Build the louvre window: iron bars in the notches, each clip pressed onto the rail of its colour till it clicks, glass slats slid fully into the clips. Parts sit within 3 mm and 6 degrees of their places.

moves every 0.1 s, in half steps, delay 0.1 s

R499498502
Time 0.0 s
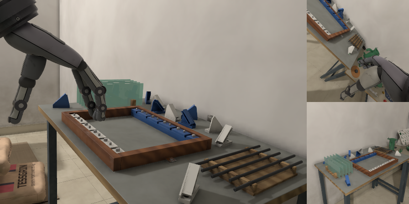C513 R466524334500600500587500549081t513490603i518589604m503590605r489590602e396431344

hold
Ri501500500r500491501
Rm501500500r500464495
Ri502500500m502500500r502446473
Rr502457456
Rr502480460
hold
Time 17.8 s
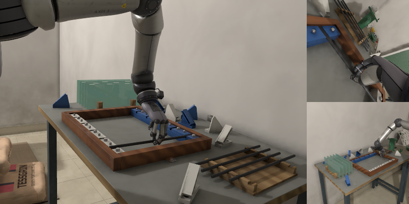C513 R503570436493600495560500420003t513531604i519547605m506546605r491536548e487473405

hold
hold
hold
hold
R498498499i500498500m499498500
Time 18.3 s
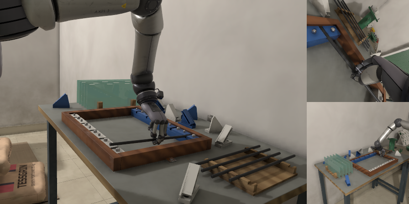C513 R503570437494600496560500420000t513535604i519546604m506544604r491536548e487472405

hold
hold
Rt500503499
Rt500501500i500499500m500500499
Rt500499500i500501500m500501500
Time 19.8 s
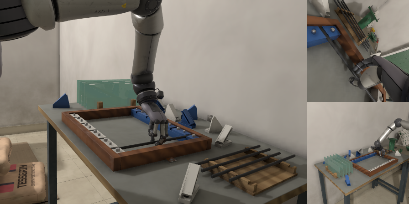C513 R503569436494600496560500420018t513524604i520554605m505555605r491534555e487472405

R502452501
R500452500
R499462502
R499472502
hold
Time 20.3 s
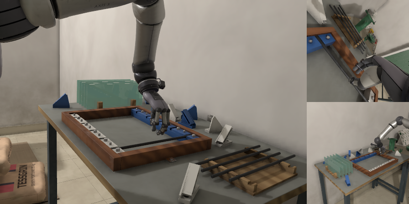C513 R503560437494600496560500420018t513524604i520554605m505555605r491534555e487467402

hold
hold
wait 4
R517486495498500496500
R538476492497500495500
R572474484493502489500e508500486
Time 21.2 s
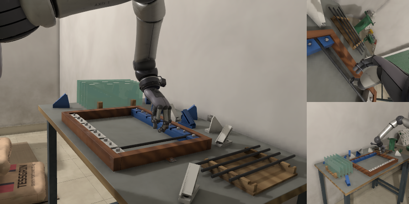C513 R506558436495600495560499420018t513524604i520554605m505555605r491534555e488466401

R597482478490502487500e513516490
R615490475489502486500
R624496474487502484500
R625498472488502483500
R621498474488500483500
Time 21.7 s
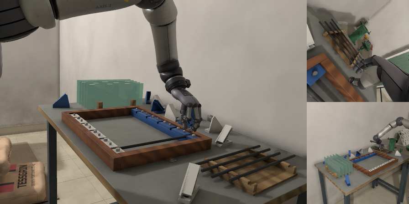C513 R529556431504599487558487419018t513524604i520554605m505555605r491534555e490469400

R611500477490500484500
R599504479491500485500e504558511
R578510483493500487500e505562509
R560516486495500491500e500558510
R536518490e497544510
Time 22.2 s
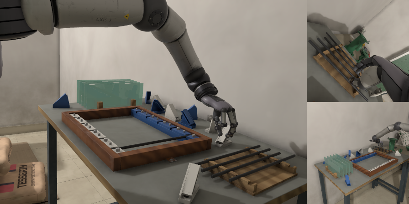C513 R552557426514597480555476420018t513524604i520554605m505555605r491534555e490481403

R515518497e497532510
R503512500500500497500e499520504
hold
hold
hold
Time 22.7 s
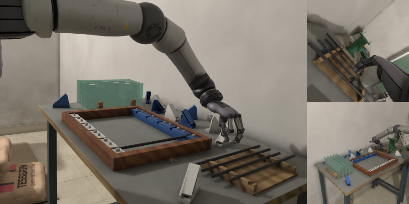C513 R555560425516596479554474420018t513524604i520554605m505555605r491534555e490488404

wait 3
R491516498
R490534497502502501500
R491546495
R498544493
R501534493
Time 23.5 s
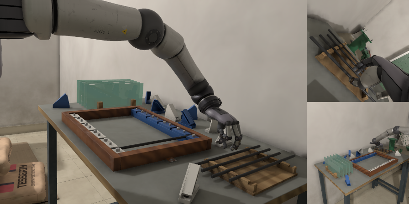C513 R554566425515597479554474420018t513524604i520554605m505555605r491534555e490491405

R499524494
hold
hold
R498498499
hold
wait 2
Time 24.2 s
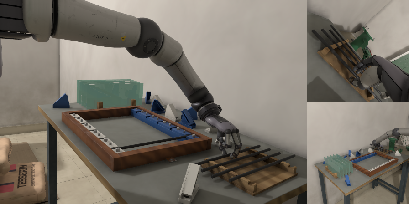C513 R555571424515597479554475420018t513524604i520554605m505555605r491534555e489496405

hold
Rt500503500i500496500m500496500
hold
Rt500503501i500495500m500496500
Rt500502501i500495500m500496500
Rt500503500i500495500m500496500
Rt500505500i500495500m500496500
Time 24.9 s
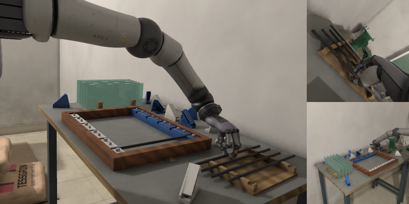C513 R555571424515597479554474420010t513527605i520549605m505549605r491534555e489496405

Rt500505500i500496500m500495500
Rt500504500i500500499m500501500
Rt500503499i499497499m500498499
Rt500507497i499495498m499497498r500500498
R497490500m499496498
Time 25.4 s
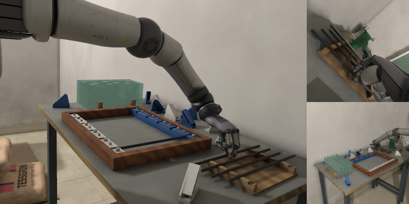C513 R555571424515597479554475420005t513530605i520547606m506548605r491534555e489496405

R497474500t500507498i499493498m500495498r500500497
R497468500i499494498
Rt501507498r500500498
R498488499i499496499r500500498
R498494499
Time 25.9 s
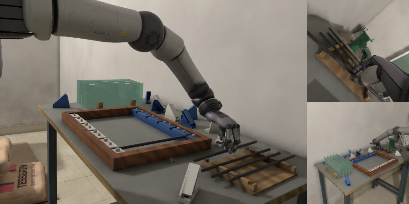C513 R555567424515597479554475420004t512529605i520545605m506547605r491534552e490492405

Rr500500498
hold
R497482500
R494458501m499497499r500501499
R478436508
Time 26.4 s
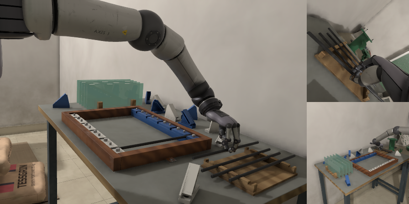C513 R555566424515597479554474420004t513529605i520545606m506546605r491534550e490491405

R449426518
R417438533e493424499
R392462544e484442510
R380488550e477464522
R376502552499502502500e471480533
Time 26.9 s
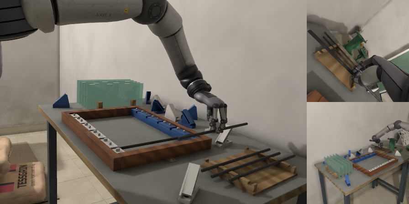C513 R543554429515597480554475420004t513529605i520545606m505547605r491535549e489476404

R375508553e468490536
R375510553e463496542
R376512552500502500500e461504545
R377512550e458510549
R384514548500502500500e458512543
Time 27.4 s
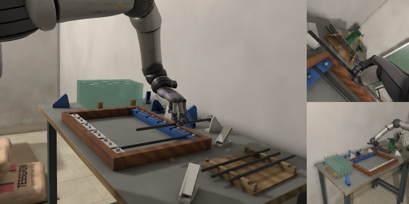C513 R516556441515597479553474419004t513529605i520545606m505547605r491535549e482473412

R394514543e458516543
R411516537e463520537
R429520528
R451522519
R471522510
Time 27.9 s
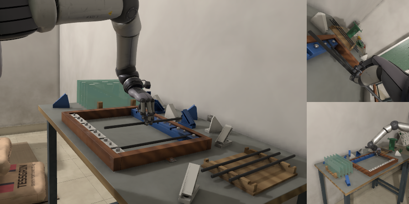C513 R493560451515597479553474419004t513529605i520545606m505547605r491535549e472478422

R489514504500502500500
hold
R498500499
hold
hold
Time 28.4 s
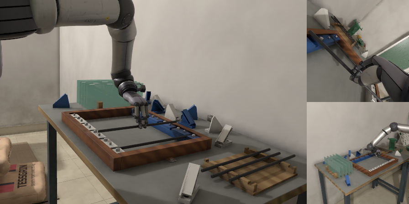C513 R491563452515597478552474419004t513529605i520545606m505547605r491535549e471480423

hold
R497508497499502502500
R495516496496502505500
R497520497496502505500t502509497r500501499
R502516501497502503500
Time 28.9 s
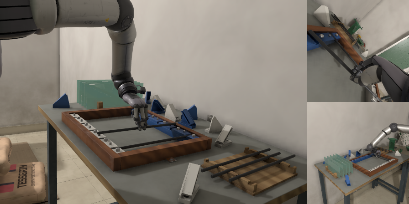C513 R490565452513597477552474418004t513529605i520545606m505547605r491535549e471481423

R503510503
R505506504
R502504501501500498500
R500504500504500495500
R498504499505500494500
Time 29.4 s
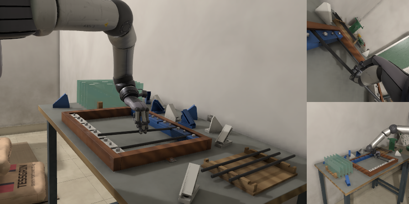C513 R491568452512596477551474418004t513530604i520545606m505547605r491536548e470485424

R497504500505500494500
R497504500504500495500
hold
R497502500501500498500t501508498i498494498
hold
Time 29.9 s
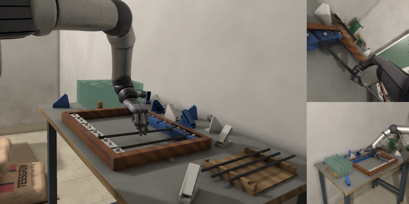C513 R491569452515597479550474417004t513530604i520546606m505547605r491536548e470485424

hold
hold
hold
Rt501504499i500497499m500498499
Rt500499500i500499500m500499500
